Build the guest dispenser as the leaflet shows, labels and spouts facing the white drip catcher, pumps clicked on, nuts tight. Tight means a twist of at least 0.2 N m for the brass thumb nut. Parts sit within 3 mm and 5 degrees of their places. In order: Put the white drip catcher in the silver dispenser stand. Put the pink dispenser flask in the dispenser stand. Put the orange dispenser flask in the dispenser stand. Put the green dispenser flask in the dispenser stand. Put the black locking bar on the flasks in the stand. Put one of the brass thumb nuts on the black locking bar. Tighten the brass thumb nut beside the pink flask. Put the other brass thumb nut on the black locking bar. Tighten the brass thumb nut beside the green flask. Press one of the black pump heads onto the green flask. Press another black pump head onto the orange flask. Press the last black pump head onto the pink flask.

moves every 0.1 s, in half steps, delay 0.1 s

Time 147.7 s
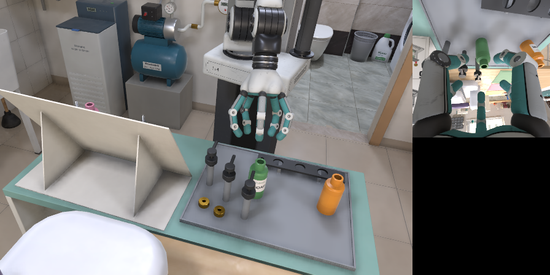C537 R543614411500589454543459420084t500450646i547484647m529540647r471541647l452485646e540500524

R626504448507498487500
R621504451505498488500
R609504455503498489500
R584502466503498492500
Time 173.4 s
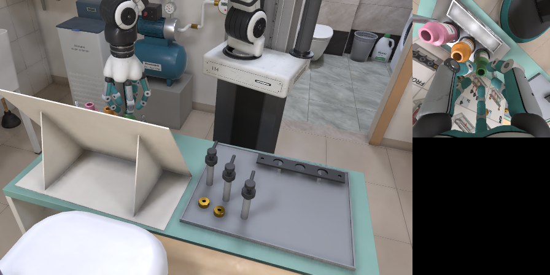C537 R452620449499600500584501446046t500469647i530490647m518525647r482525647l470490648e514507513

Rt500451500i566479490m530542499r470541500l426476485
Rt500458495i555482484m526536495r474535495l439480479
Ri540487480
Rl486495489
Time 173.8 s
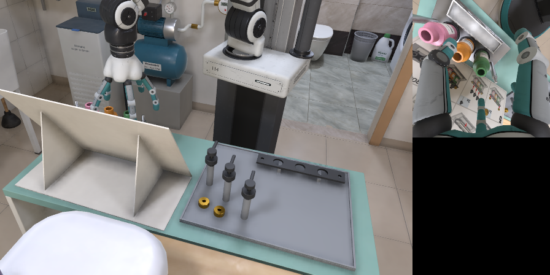C537 R452620449499600500584501446152t500415649i597469641m549568649r451567649l396466637e514507513

Ri511496491
Rl497499497
R513494500498502501500t500508500m498497500r502497500
R535488498496504505500t500512500i501500499m496494500r504494500
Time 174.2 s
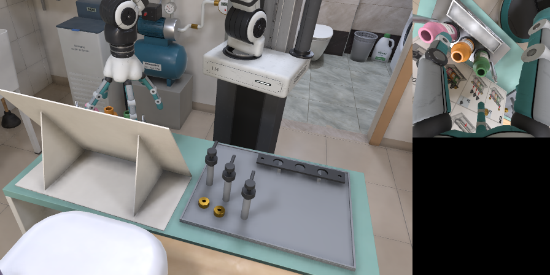C537 R452620449499600500584501446158t500410647i612463630m553573647r447572647l388463630e514507513

R564486494487508509500t500511500m494492500r506492500
R594490490474516516500t500508499m494492499r506492499
R611496488464524518500t500506500m494492500r506492500
R613500487456530516500t500505500m494492500r506492500
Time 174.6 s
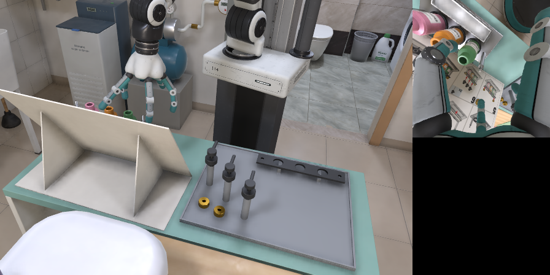C537 R467618447489599487579501438137t500425647i613463629m545562647r455562646l387463629e525502520

R613506487454534506500t500505500m494492500r506491500
R614508486453536497500t500506500m495493500r503496500
R618510484461536486500t500507500m498497500r503496500
R621512482473536473500t500499500m500500499r501499500
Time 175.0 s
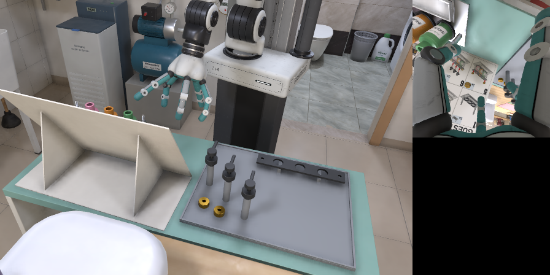C537 R491620443479590461561481423118t500432647i613463629m539553647r461554646l387463629e539499536

R624514479483536466500t500505501i497501502m495493500r507491500l502501502
R624514479490536463500t500498500i499500500m500499500r501499500l500501500
R624516479493534461500t500502499i501500499m500499500l499500500
R624518479498534461500t500502499m501502500
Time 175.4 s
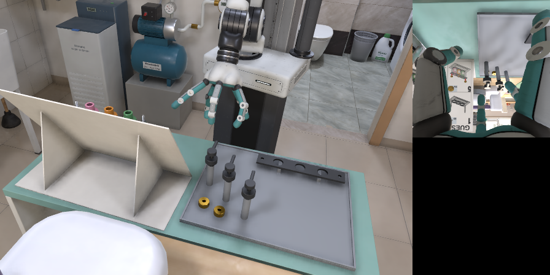C537 R518622439488588455532460414111t500434647i611464630m537550647r464549647l388464630e541499542

R624520479500534462500
R624522479503536462500
R624524479506536463500
R624528479509534464500
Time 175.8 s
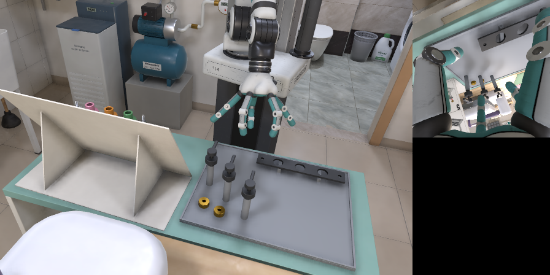C537 R547628434501591458492458410112t500436646i613464629m537552647r462551647l388464630e540499533

R618532480507530470500
R608536483506522477500
R586536487504514482500
R556534491503506489500
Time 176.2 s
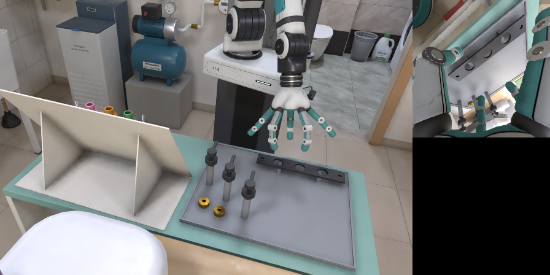C537 R570635431509591461470465411112t500436646i613464629m537552647r462552647l388464630e545501520

R527524495502502495500
R511510499
hold
hold
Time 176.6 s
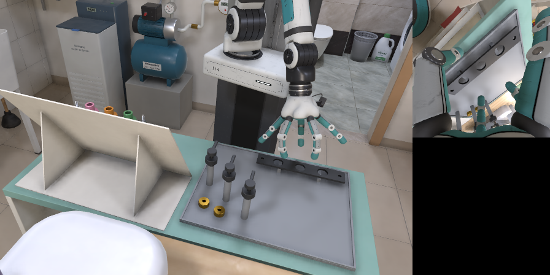C537 R574638430511592461468466411112t500436646i613464629m537552647r462552647l388464630e547502516

hold
hold
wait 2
R497498499
hold
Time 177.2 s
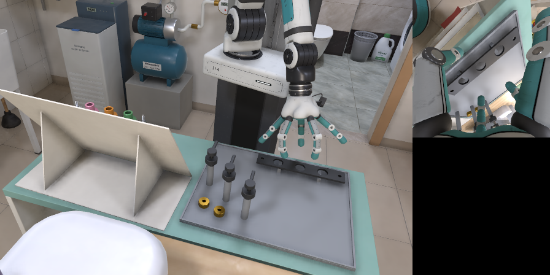C537 R574638430511592461468466411112t500436646i613464629m537552647r462552647l388464630e547502516

R496500502
hold
hold
R501506493510500502500t500502500m499499500r501499500
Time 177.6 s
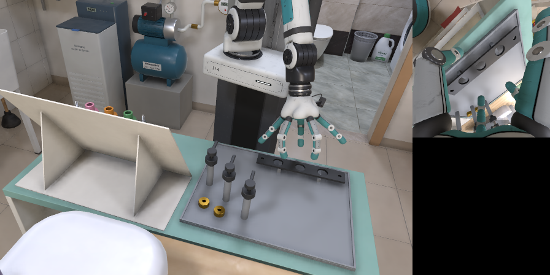C537 R573639430511592461468466411112t500436646i613464629m537552647r462552647l388464630e547502516

R502514483523500506500t500505500m497496500r503496500
R505522475539500511500t500508500m495493500r505493500
R507526474548498514500t500510500m494492500r506491500
R504530478542498512500t500511500m494491500r507491500
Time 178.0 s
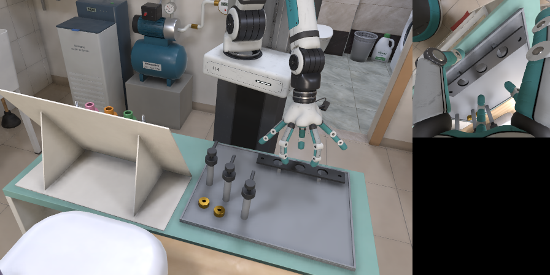C537 R574642427507597477469480407103t500441646i613464629m535548647r465548647l388464630e549505507

R502530486530500507500t500511500m493491500r507490500
R500526496515502503500t500511500m493490500r507490500
R500524500505500502500t500511500m493490500r507490500
R499516503t500511500m493490500r507491500
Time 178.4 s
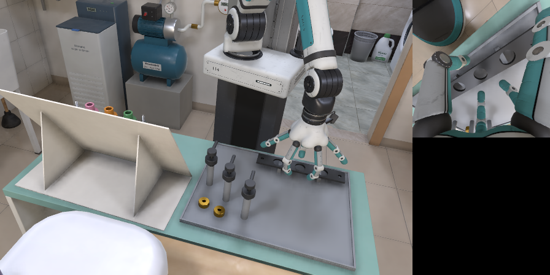C537 R575648424501600500470500405076t500455647i613464629m527538647r473537647l388464630e553513493

R501508502t500511500m493491500r507491500
Rt500505500m497496500r503497500
Rt500509497i498500502m495493497r505493497l501500500
Rt500501500i500500501m499498500r501499500l499499499
